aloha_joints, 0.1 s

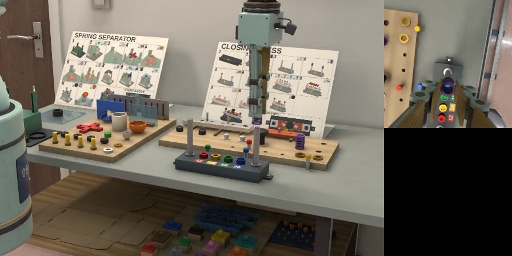R joints 1 34 111 0 35 30, 735 -16 193, 0 0 -100, -52 -85 0, 26. Torso joints 152. Base. Camera 387 -1381 579, 12 94 -30, 99 -13 0
[0.021, 0.596, 1.943, -0.003, 0.604, 0.532, 0.15, 0.152, 0.000, 0.000, 0.000]

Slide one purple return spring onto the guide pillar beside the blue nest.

[0.022, 0.602, 1.942, -0.002, 0.597, 0.530, 0.10, 0.152, 0.000, 0.000, 0.000]
